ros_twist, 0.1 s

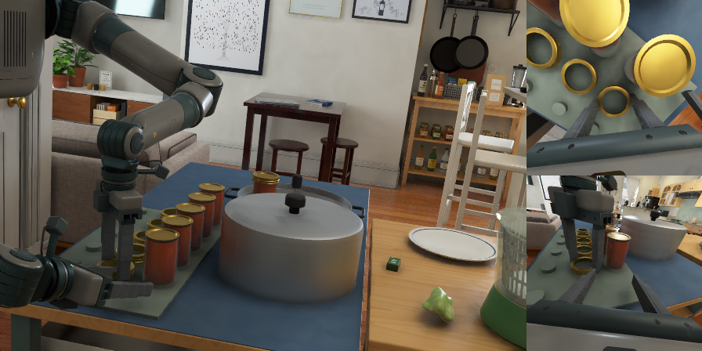R 652 -90 41, -5 94 -34, 100 5 0, 86. L 561 -29 24, 0 0 -100, 93 -37 0, 73. Base. Camera 1390 -833 535, -51 82 -25, 83 55 10

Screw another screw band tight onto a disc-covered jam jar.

right_twist: {linear: {x: 0.000, y: 0.000, z: 0.000}, angular: {x: 0.00, y: 0.00, z: 0.00}}
right_gripper: {position: 0.086}
left_twist: {linear: {x: 0.001, y: -0.004, z: 0.019}, angular: {x: 0.00, y: 0.00, z: 0.00}}
left_gripper: {position: 0.067}
cmd_vel: {linear: {x: 0.000, y: 0.000}, angular: {z: 0.00}}
